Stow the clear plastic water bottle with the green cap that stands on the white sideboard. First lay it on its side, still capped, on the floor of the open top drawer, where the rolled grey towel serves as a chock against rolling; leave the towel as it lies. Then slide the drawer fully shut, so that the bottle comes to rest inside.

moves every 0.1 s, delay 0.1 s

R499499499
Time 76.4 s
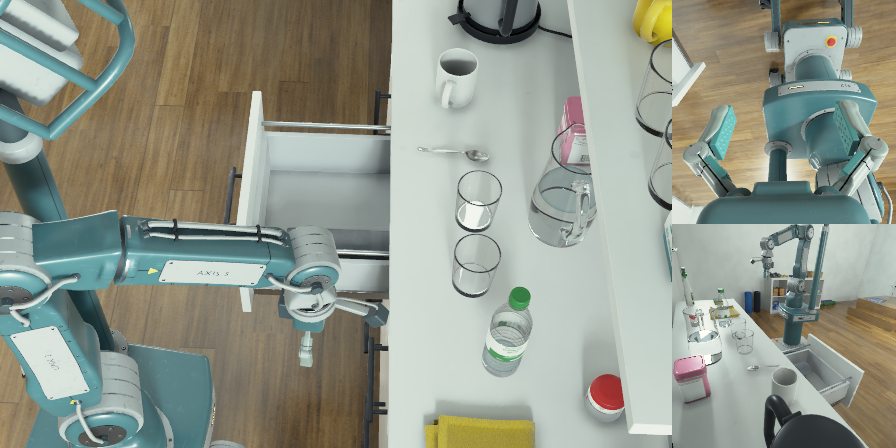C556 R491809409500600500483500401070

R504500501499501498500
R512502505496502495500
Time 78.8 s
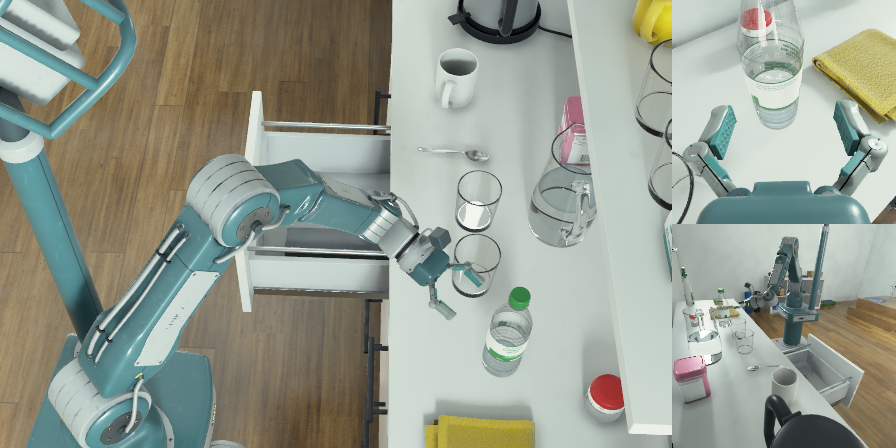C556 R553840443575525439437498422070

R506506503497501491500
hold
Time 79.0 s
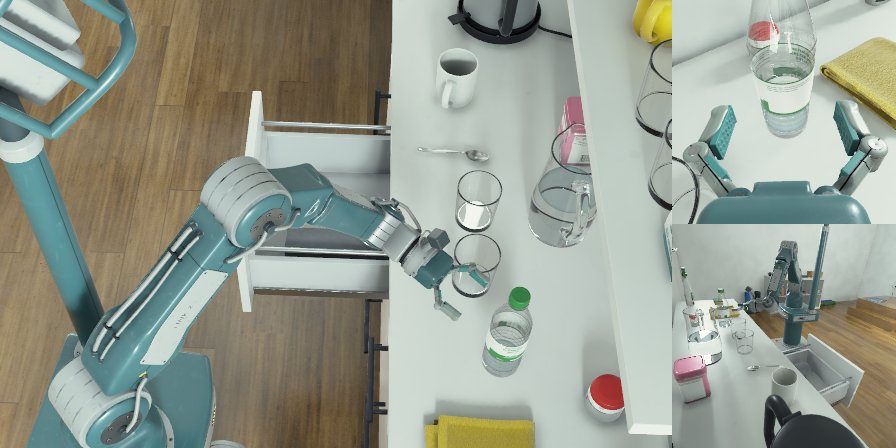C556 R555842444576518437436500423070

hold
hold
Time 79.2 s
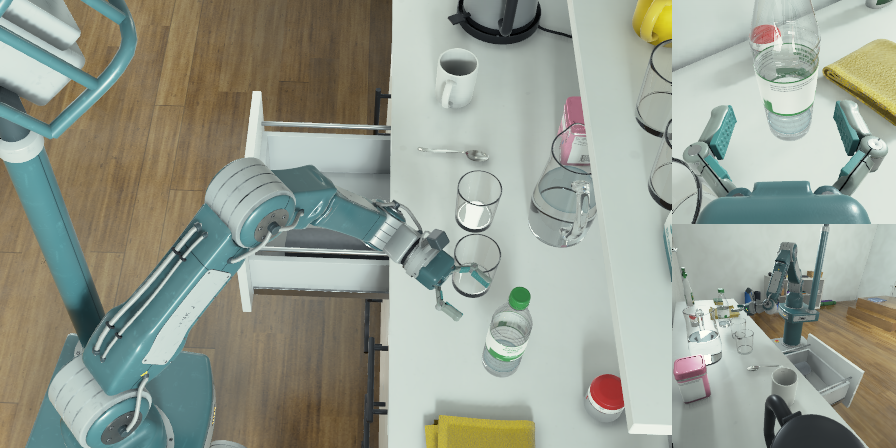C556 R555842444576517437436501423070

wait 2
R498497498
R498496498
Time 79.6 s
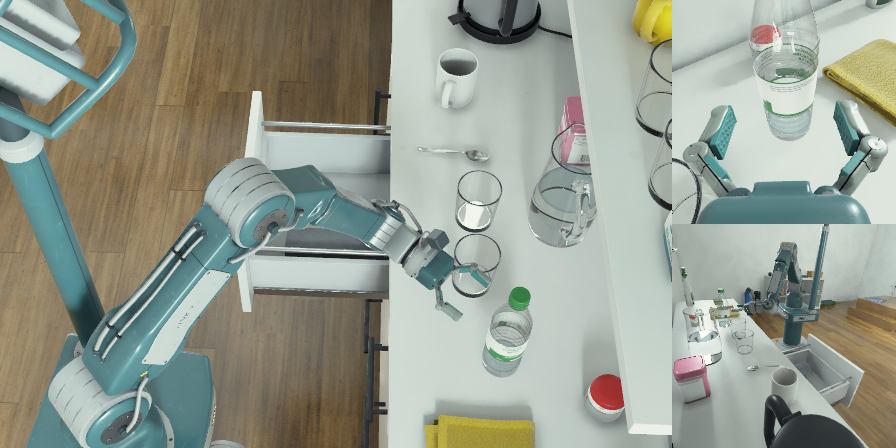C556 R555842444576518437436501423070

hold
hold
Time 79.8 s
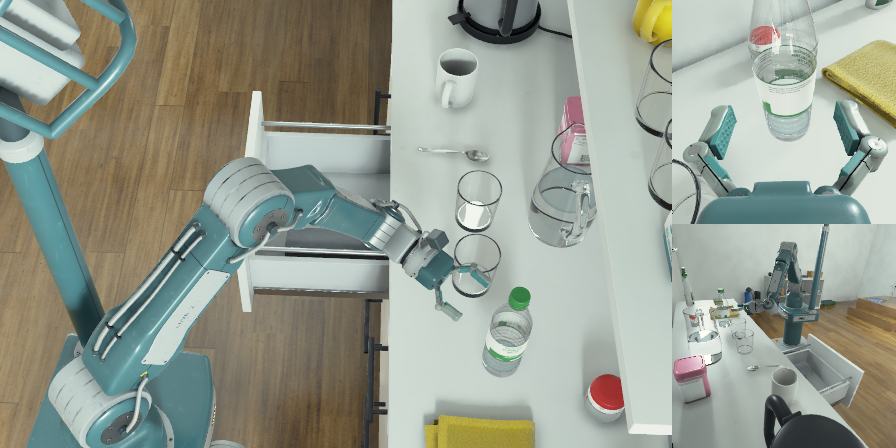C556 R555842444576518437436501423070

R506499493499500500500
R514499486
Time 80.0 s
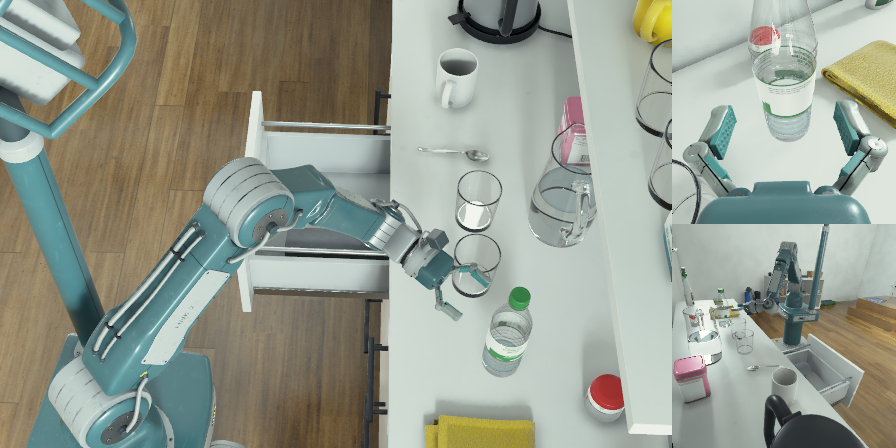C556 R555842444576517437436500423070

R520500481
R523500479
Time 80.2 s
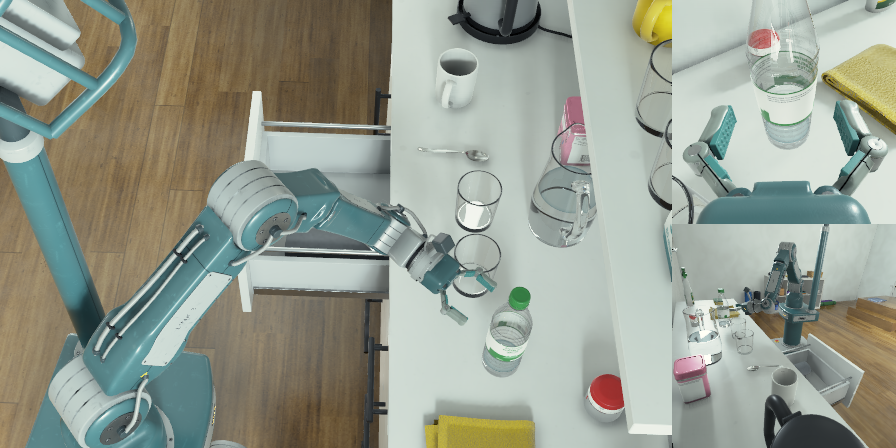C556 R559842440576517437436500423070

R522501479
R519501482
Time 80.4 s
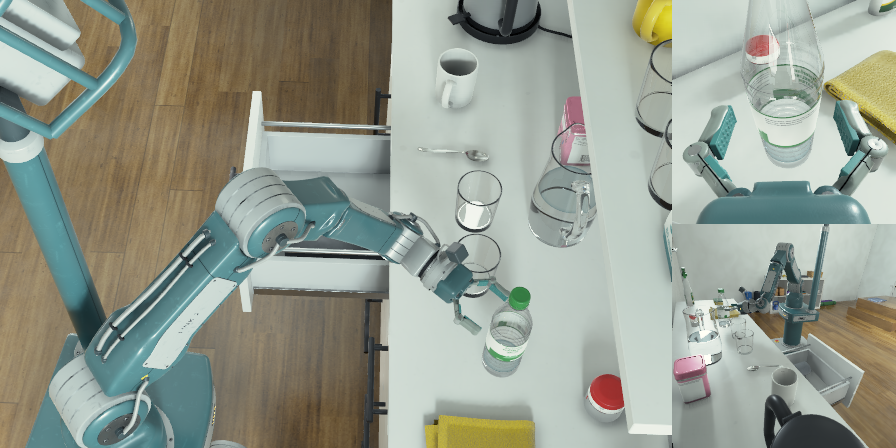C556 R564843436576517437436500423070

R516500485
R512499489
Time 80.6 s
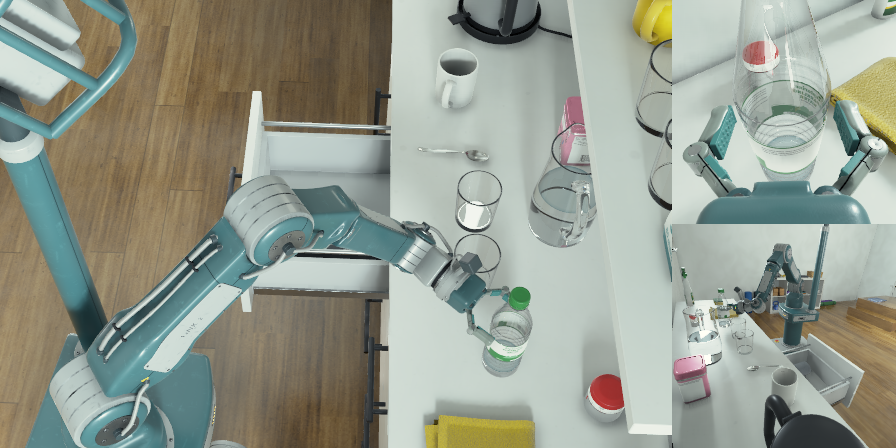C556 R569843432576517437436500423070

R506499493
hold
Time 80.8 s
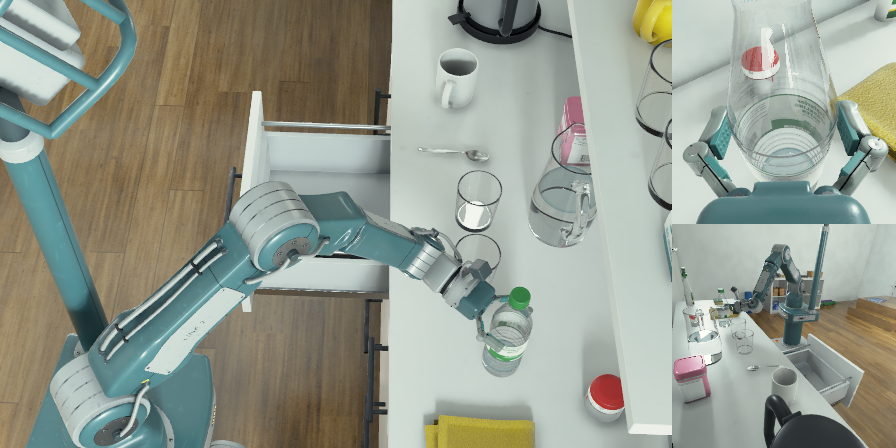C556 R571843430576517437436500423070

hold
R498498500500500500483
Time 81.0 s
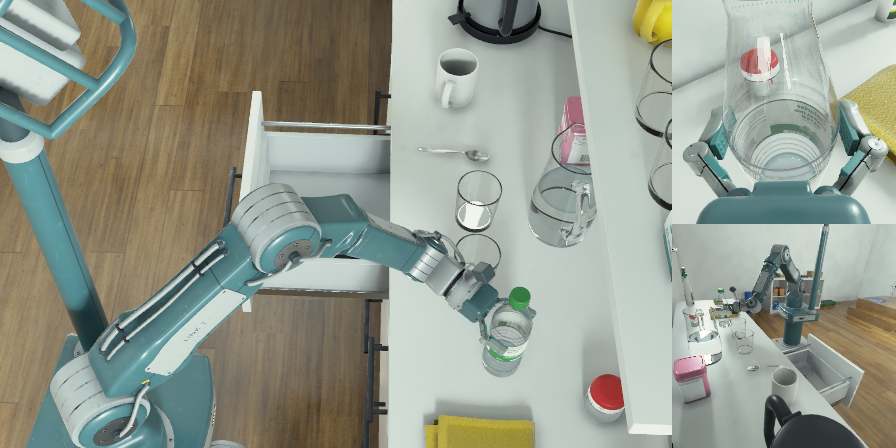C556 R571844430576517437436500423070

hold
hold
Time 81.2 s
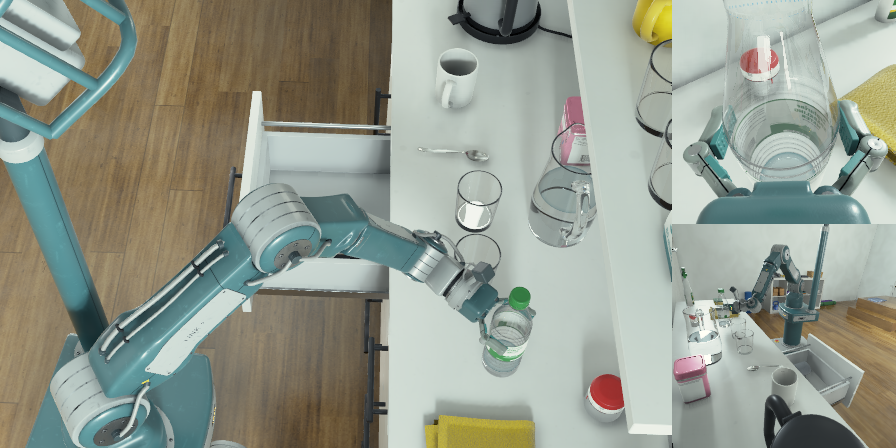C556 R571843430576517437436500423063

hold
hold
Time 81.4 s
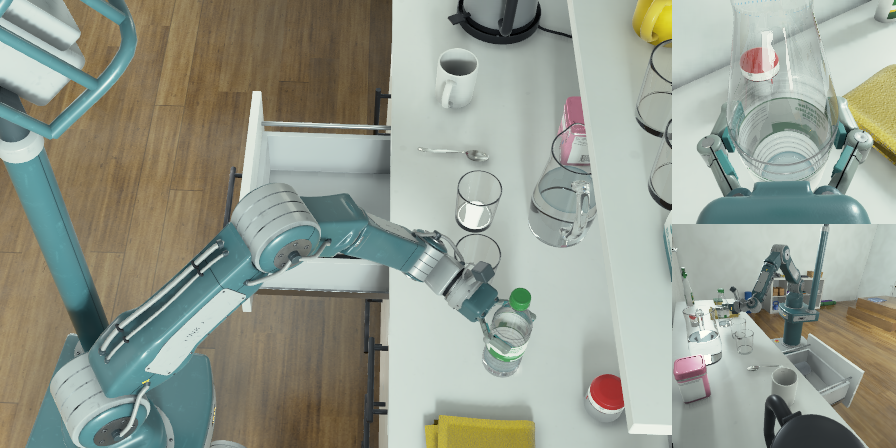C556 R571843430576517437436500423058

hold
R497486501500501503494
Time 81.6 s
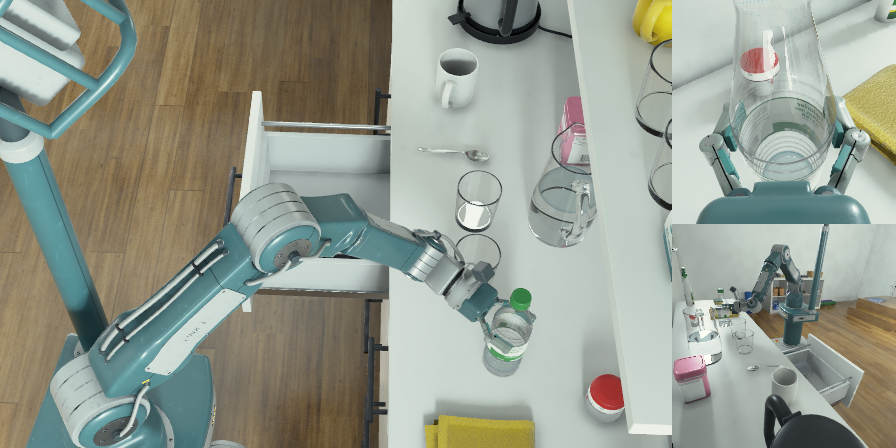C556 R571843430576517437436500423057

R493475504501502506500
R487474509503503511500
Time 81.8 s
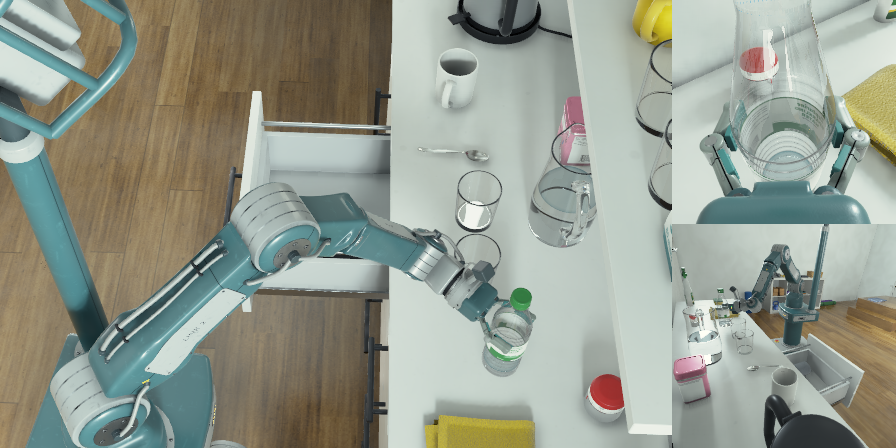C556 R571840430575519436436498424057

R482483512504503515500
R479490516505502517500
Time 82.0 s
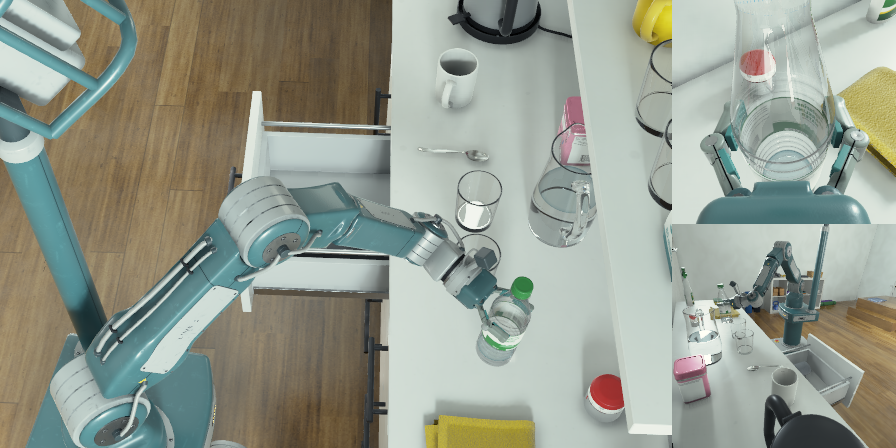C556 R568836433571528435434493425056

R479495519506501518500
R479498522507500518500
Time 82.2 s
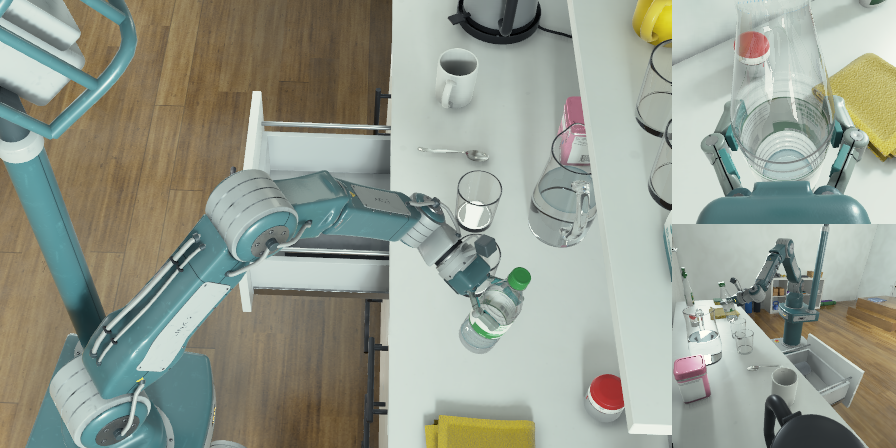C556 R563834437566539436435487425056

R479499523508499517500
R478499524508498517500
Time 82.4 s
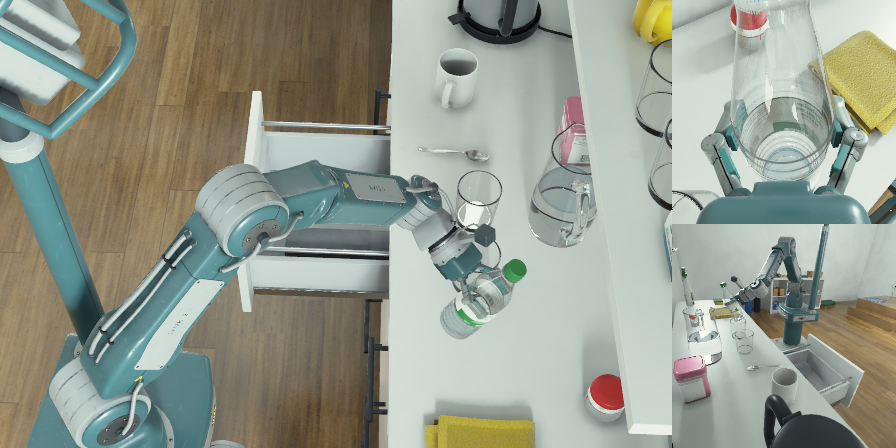C556 R559834442560551439437483424056

R478498526508498517500
R479499527508498517500
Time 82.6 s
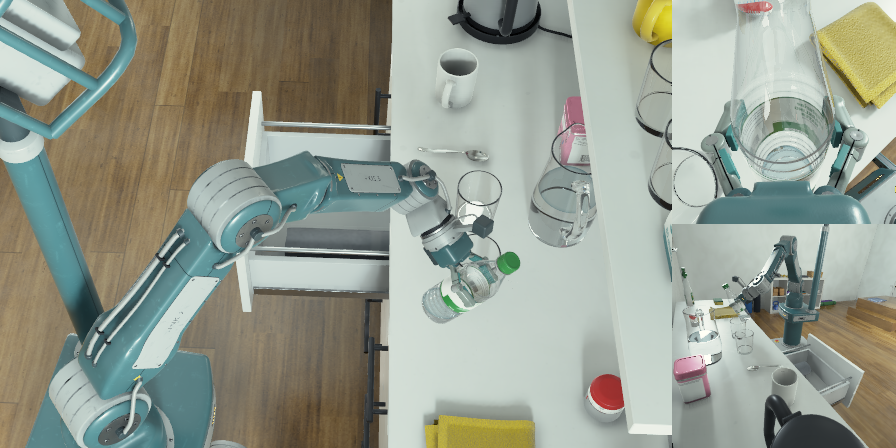C556 R554834447554562443441479422056

R480498528508499517500
R480498528508499517500
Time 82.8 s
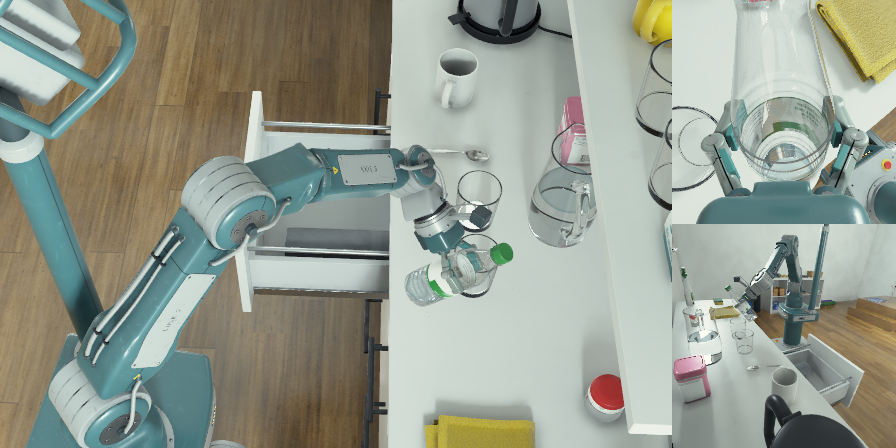C556 R549835454546572448445477420056

R480498527508499517500
R480498527508500517500
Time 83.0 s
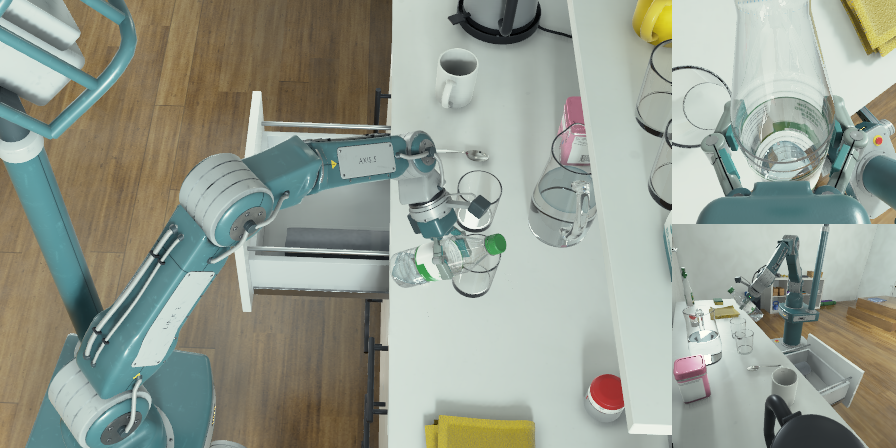C556 R545834460537580452449475418056

R481498527508500517500
R481498527508499517500
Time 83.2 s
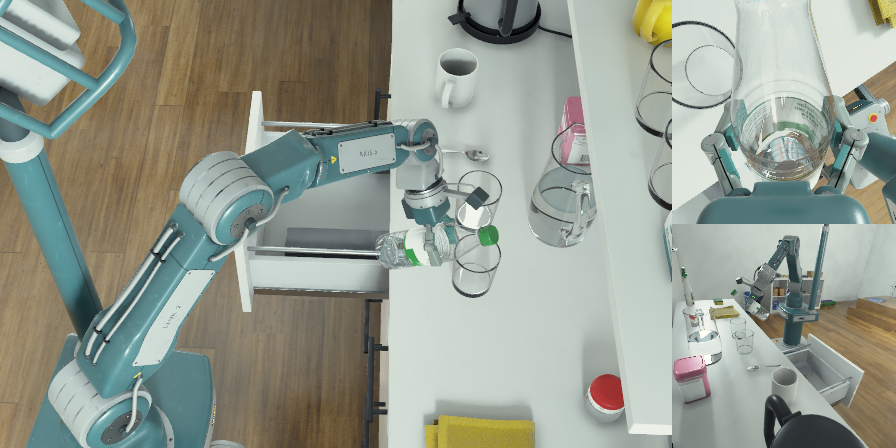C556 R541834466526587457452473416056

R481498528508499517500
R481499529508499517500
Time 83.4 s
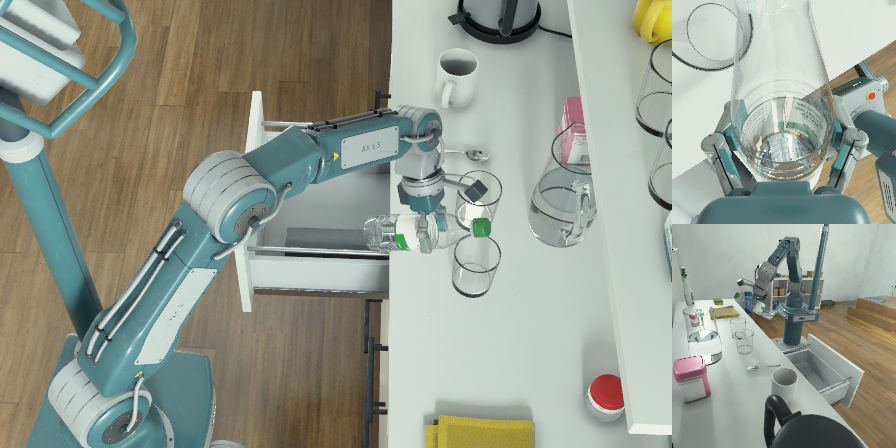C556 R537834473515592463457473414056

R481499529508499517500
R480499529509499517500
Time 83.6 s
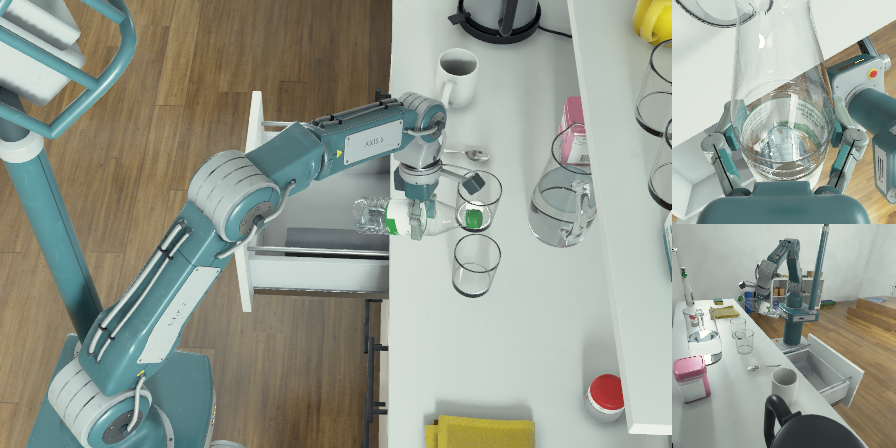C556 R533834479504595469461473412056

R480498528509499516500
R482498525508499515500
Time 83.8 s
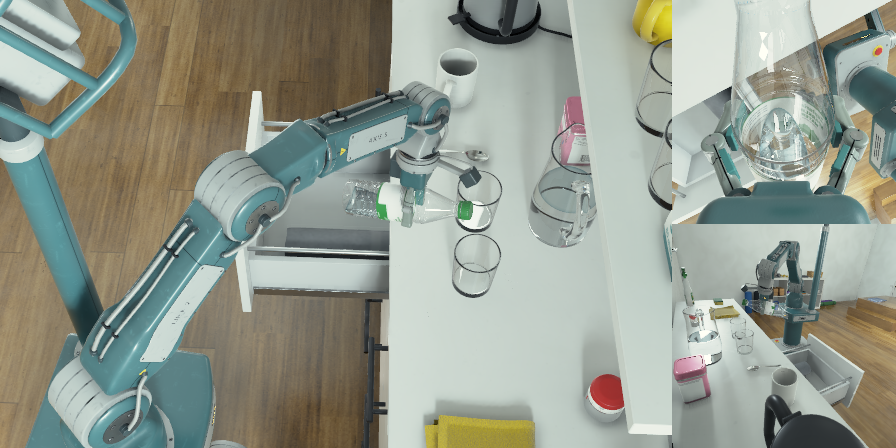C556 R529834486492597475466474410056

R484499521506499513500
R490499512503500508500
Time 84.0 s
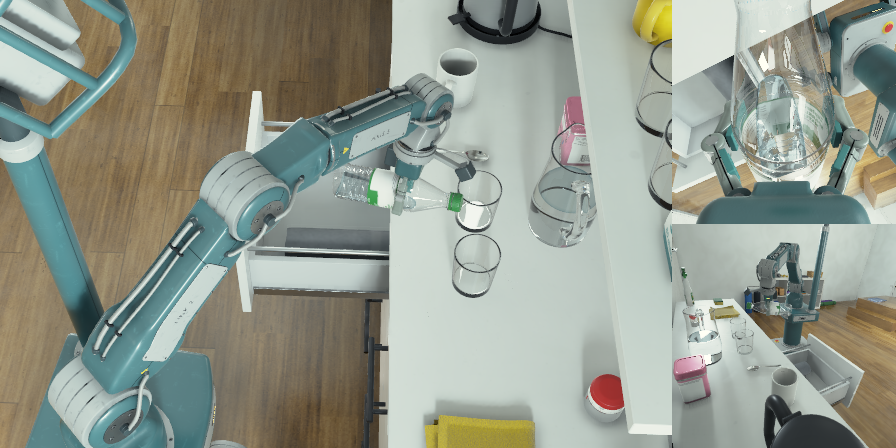C556 R525834492482596480469476408056

hold
hold
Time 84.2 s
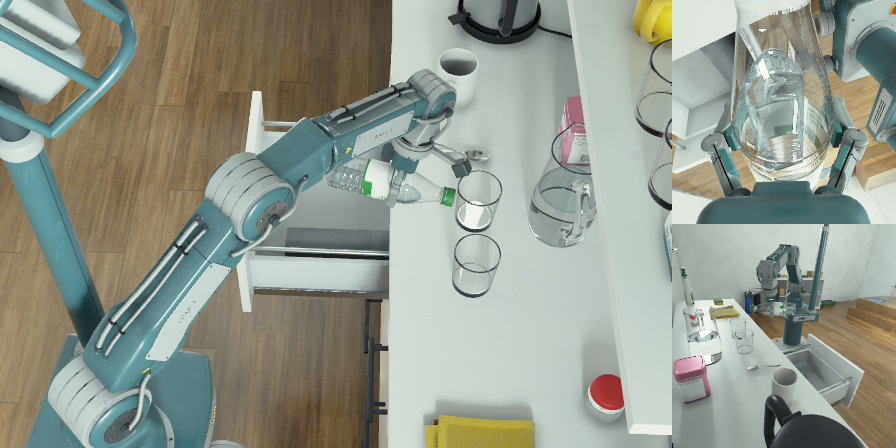C556 R524834494478596482471476408056

hold
R499498498500500500500 B500501501
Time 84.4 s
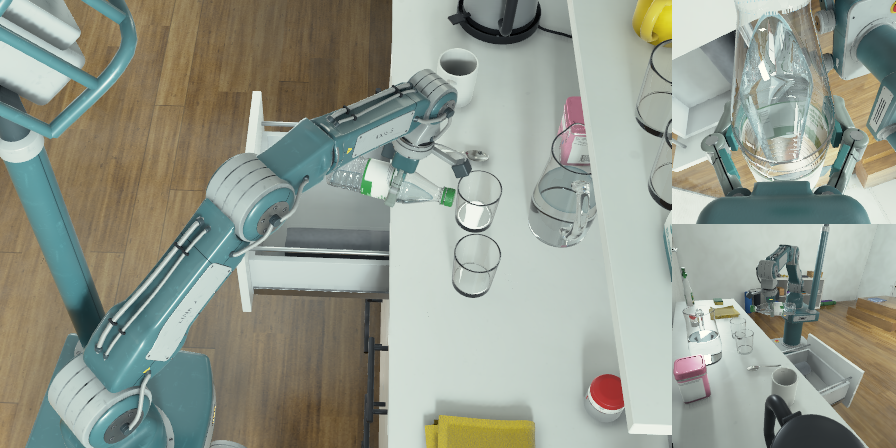C556 R524834494478596482471476408056

B500508510
B499520527
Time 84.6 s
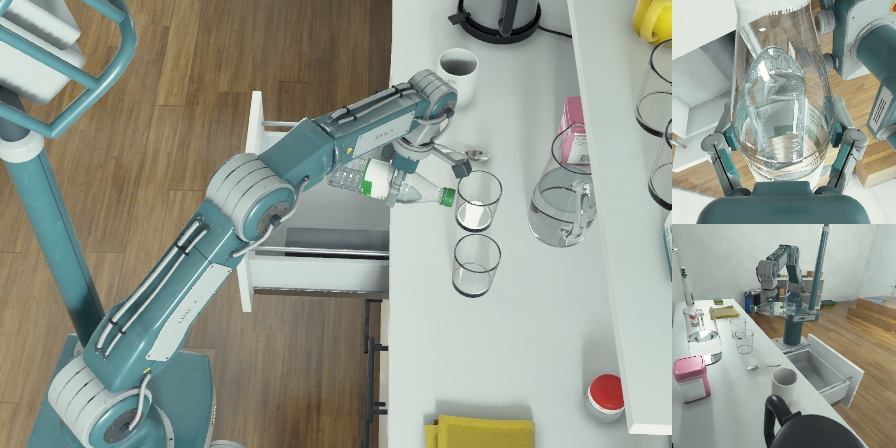C556 R523834494478596482471476407056

R499500502500500500500 B498533544
B498543556
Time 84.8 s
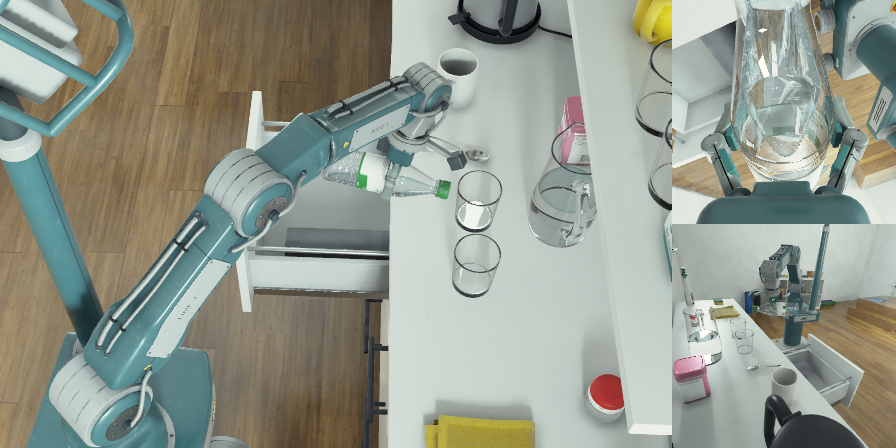C556 R519833504478596482476476406056

B498546560
B498543557
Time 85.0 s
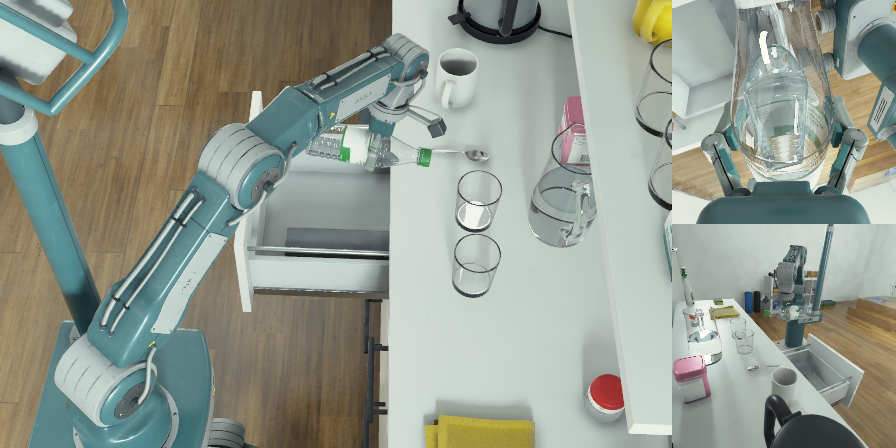C556 R510834523480596479484476404056

B498533546
B498519531
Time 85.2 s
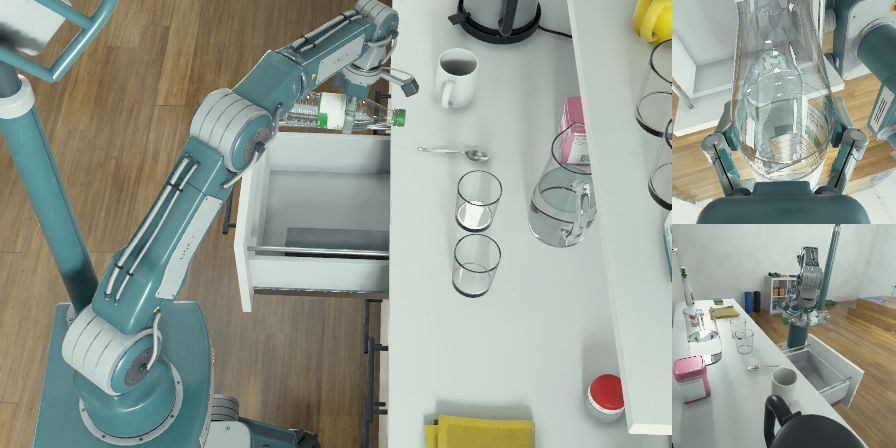C556 R499834542482596477492475403056

B499506513
hold
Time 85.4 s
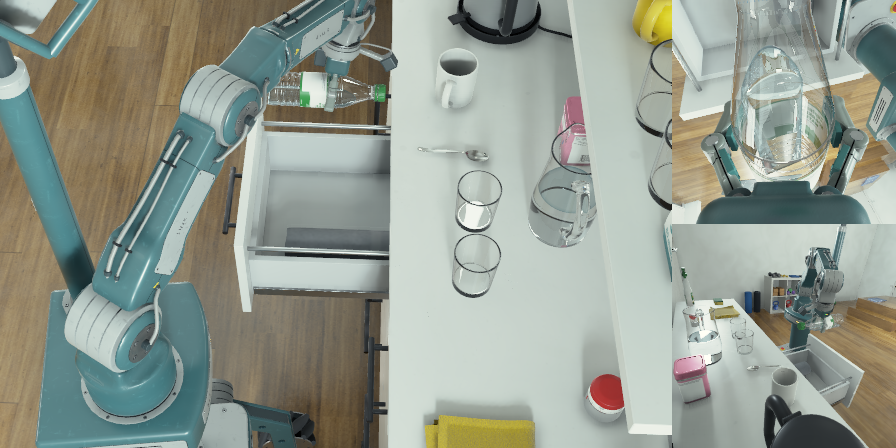C556 R494834550483596476496475403056

hold
hold
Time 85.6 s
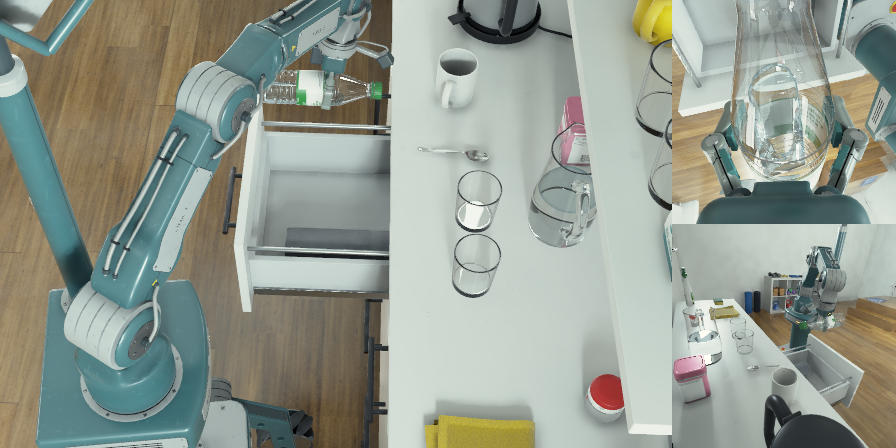C556 R495834547483596477496476403056

R498499502
hold
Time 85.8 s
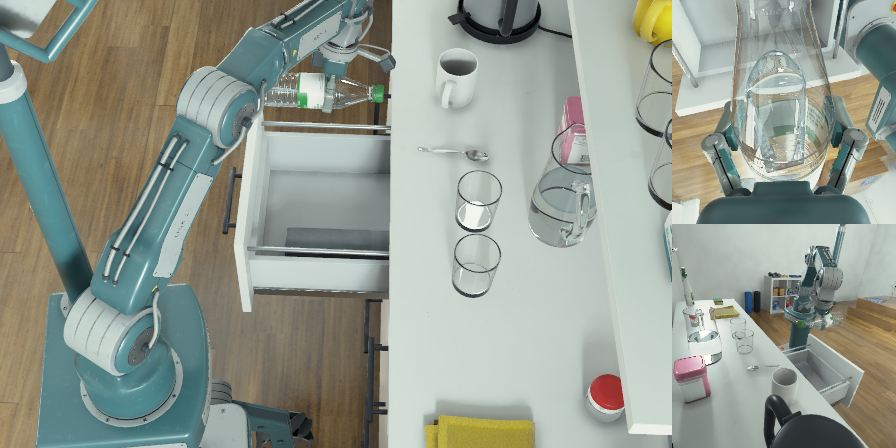C556 R495833546483596477496476403056

hold
hold
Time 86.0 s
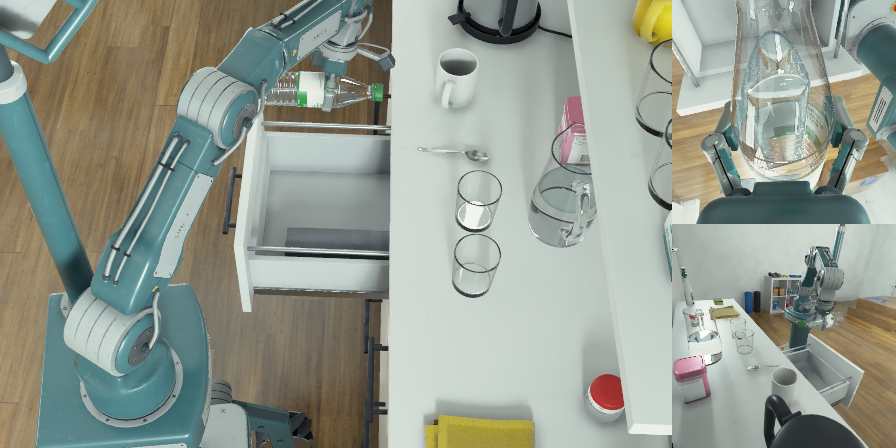C556 R494834547483596477496476403056

hold
hold
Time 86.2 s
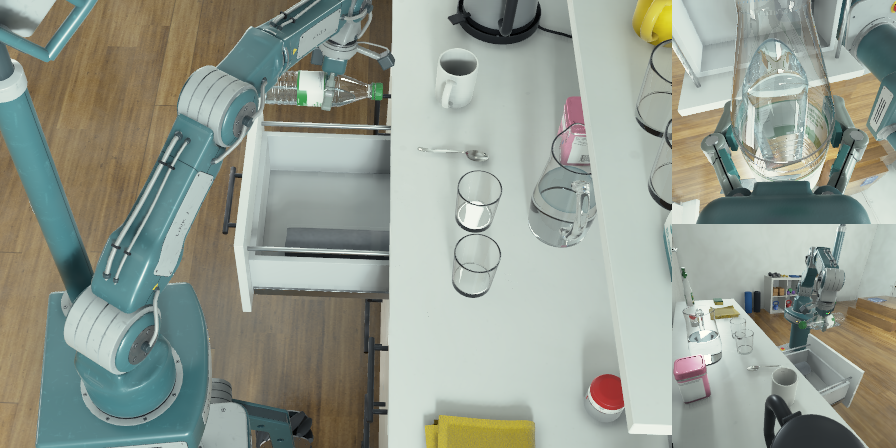C556 R494834548483596477496476403056

R498513498
R498529498
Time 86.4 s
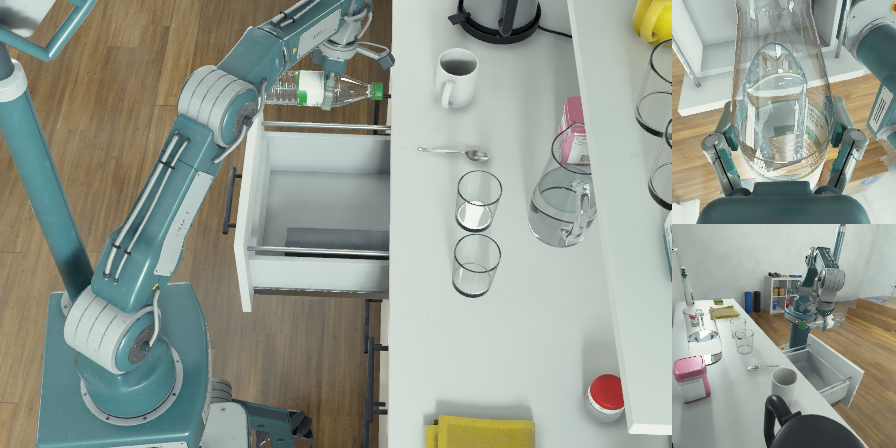C556 R494834548483596477496476403056

R497541498
R497546498
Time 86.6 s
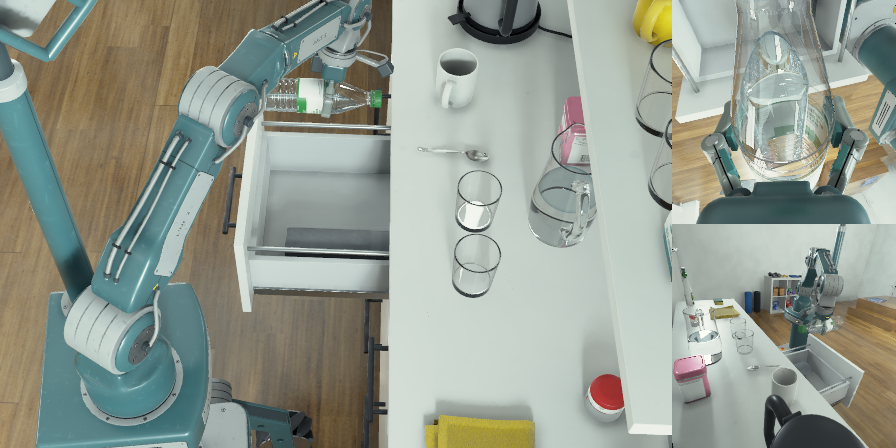C556 R494843547483596477496476403056

R497548497
R498548497
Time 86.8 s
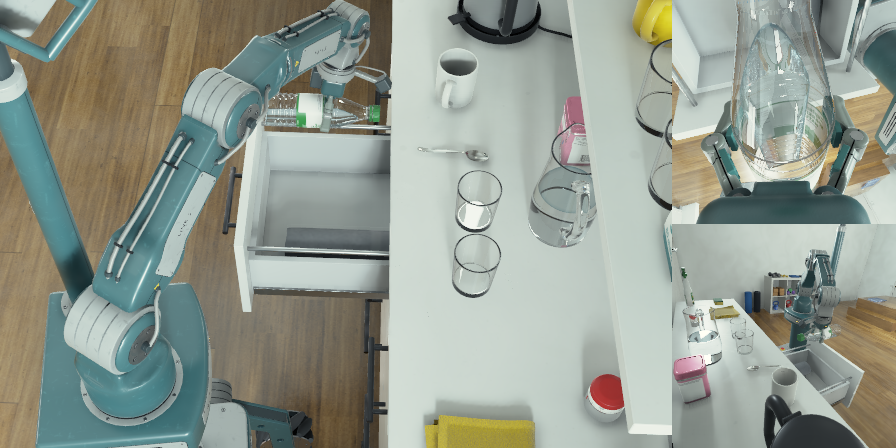C556 R494854547483596477496476403056

R498549498501499500500
R499550498
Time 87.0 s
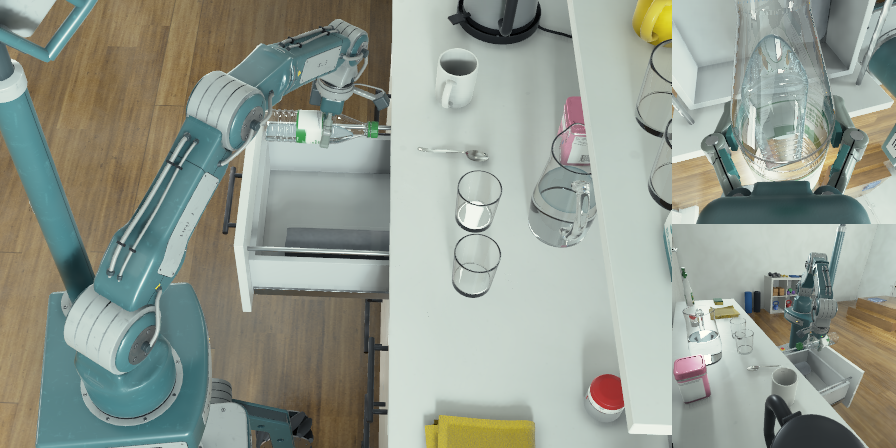C556 R493865547483596477496476403056

R499548498
R500549498500500500500
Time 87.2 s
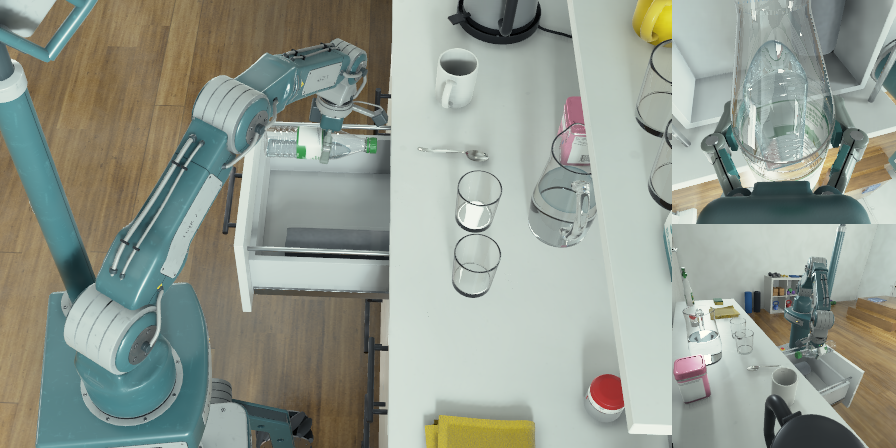C556 R493876546483596477496476403056

R500549498
R501548498
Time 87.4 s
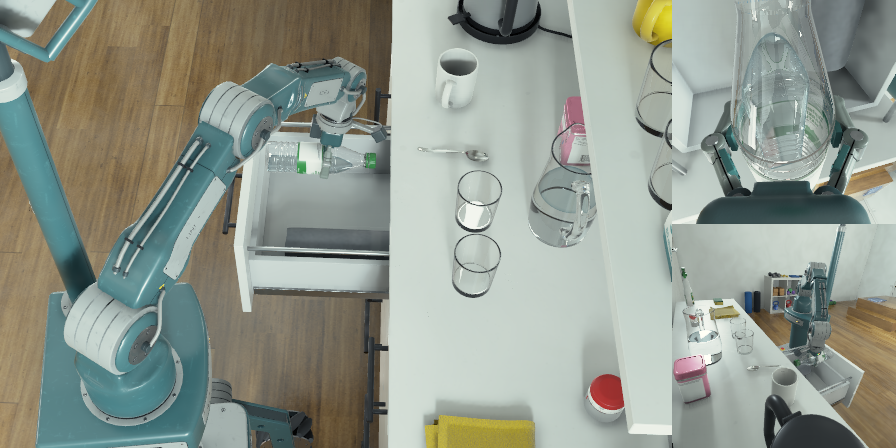C556 R493888546482596477496476403056

R501549497
R502548497
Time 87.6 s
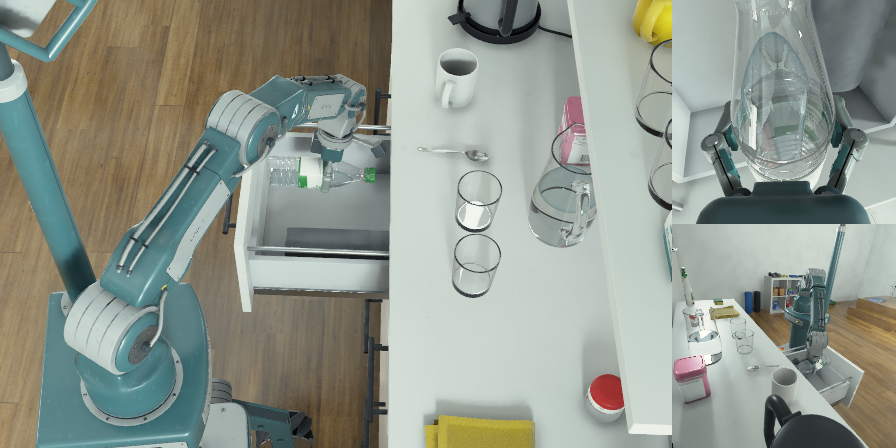C556 R494899546482596477496476403056

R501546497
R501540498
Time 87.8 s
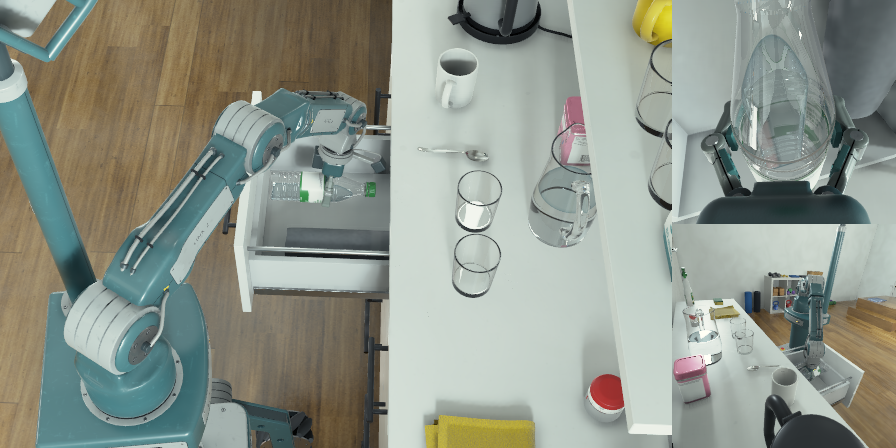C556 R494910545482596477496476403056

R500532499
R500524499
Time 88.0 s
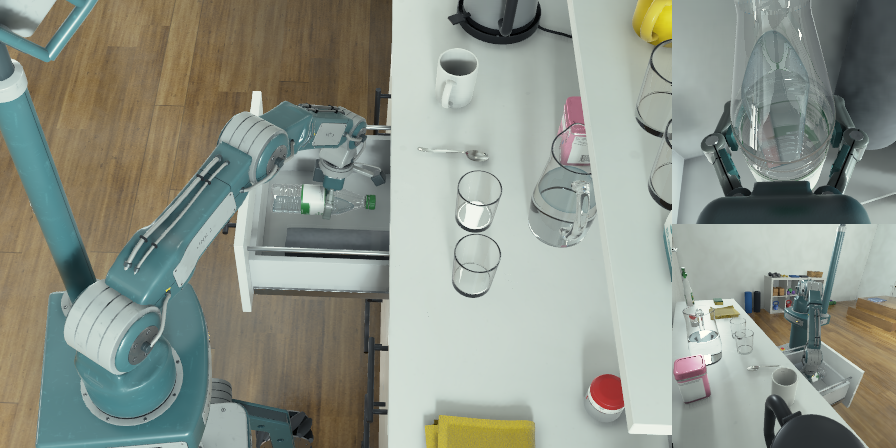C556 R494919545482596477496476403056

R499515500
R499508499
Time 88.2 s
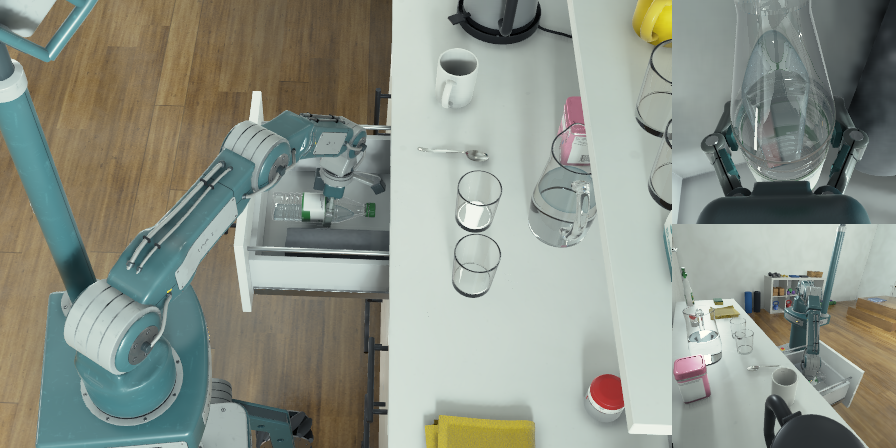C556 R494924545482596477496476403056

R499503499
hold
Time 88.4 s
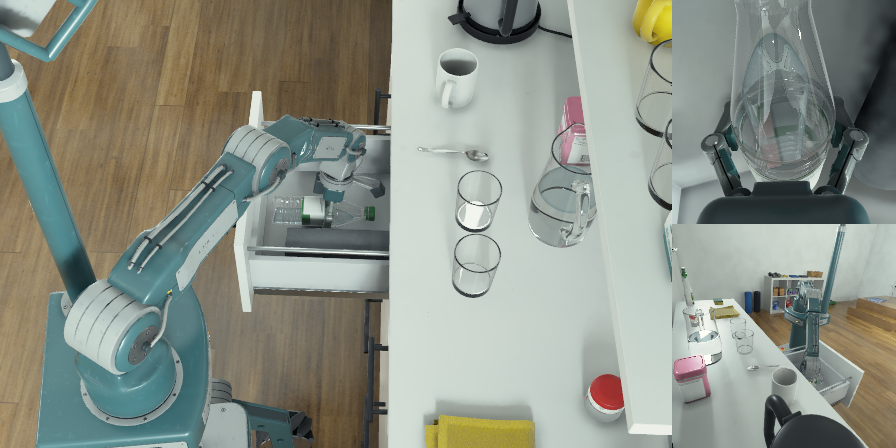C556 R494926545483596477496476403056

hold
hold
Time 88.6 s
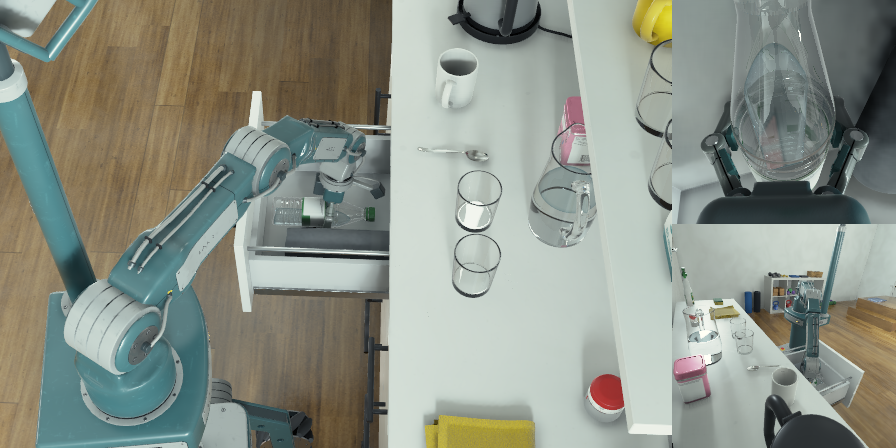C556 R494926545483596477496476403056

hold
R500498500
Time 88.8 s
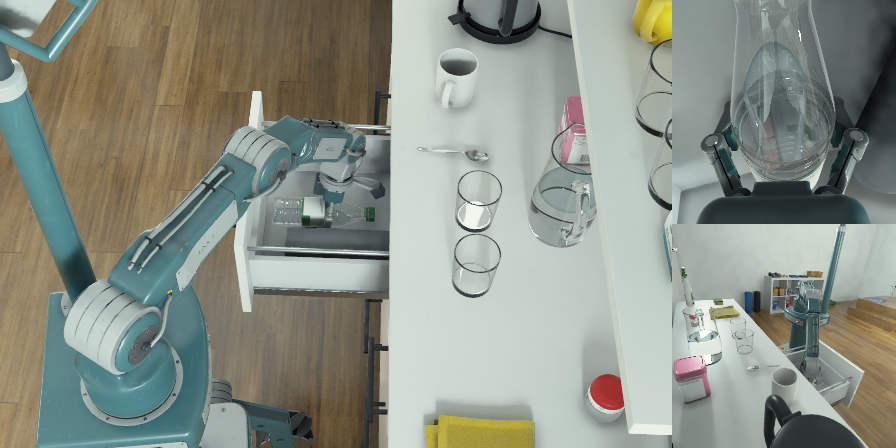C556 R494926545483596477496476403056

hold
hold
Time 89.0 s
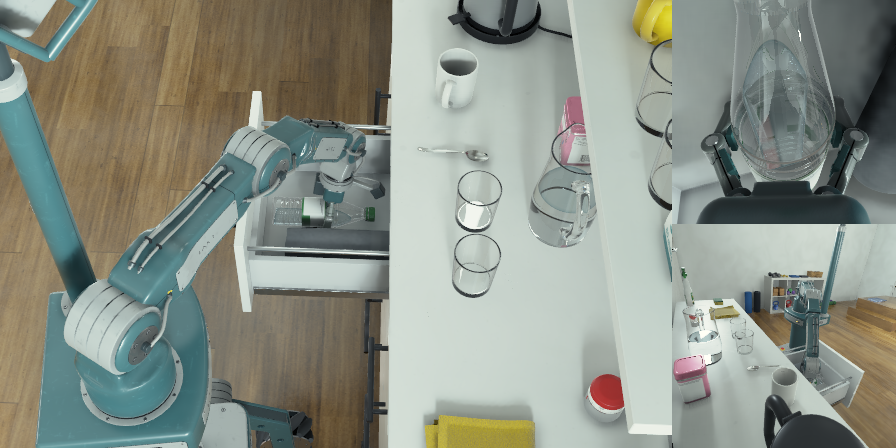C556 R494926545483596477496476403056

R499499500
hold
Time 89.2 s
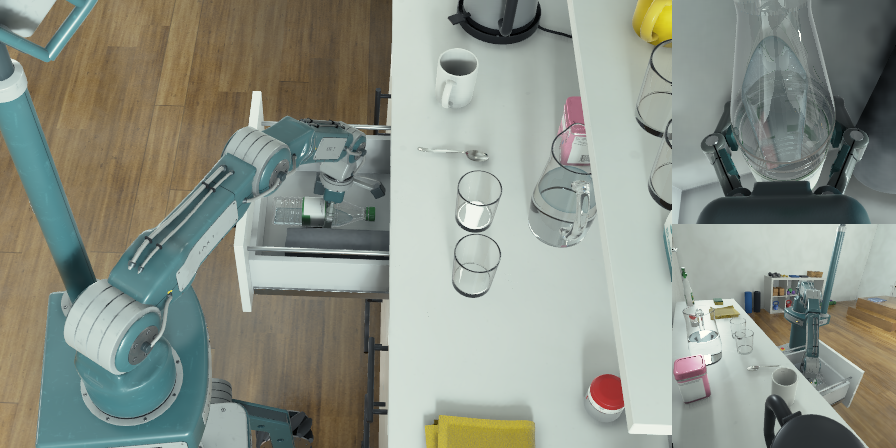C556 R494926545483596477496476403056

hold
R499500499
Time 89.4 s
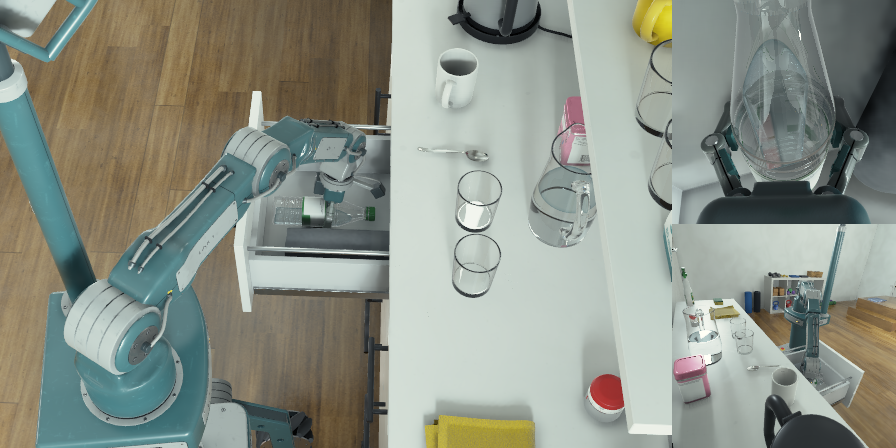C556 R494926545483596477496476403056

R499501499
hold
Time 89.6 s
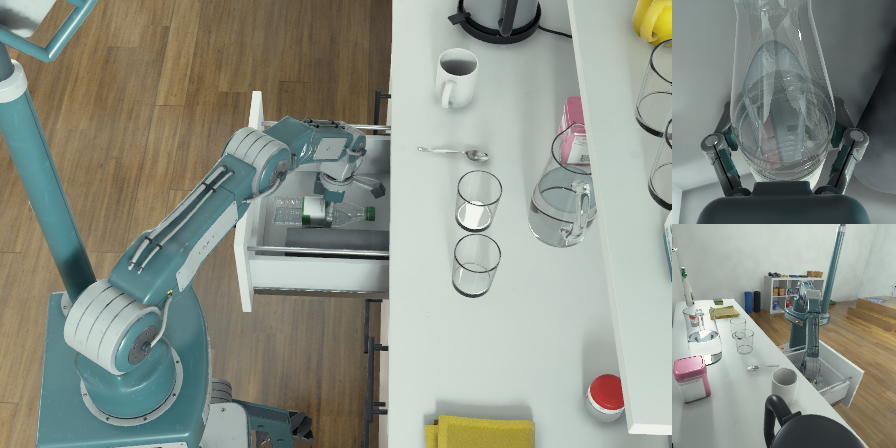C556 R494926545483596477496476403056

hold
R499502499500500500514
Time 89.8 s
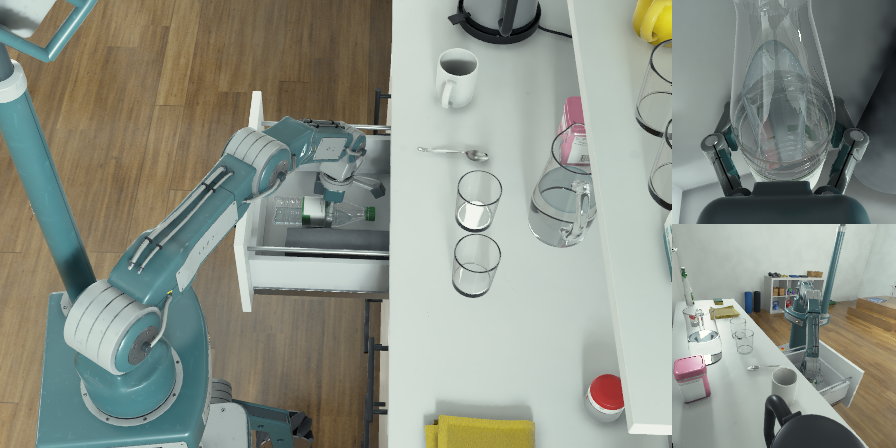C556 R494926545483596477496476403056

hold
hold
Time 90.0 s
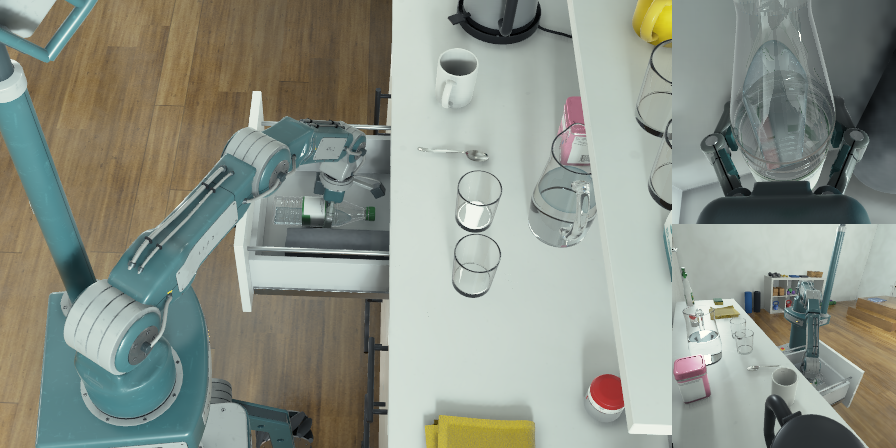C556 R494927545483596477496476403062

hold
R499494499499500500500
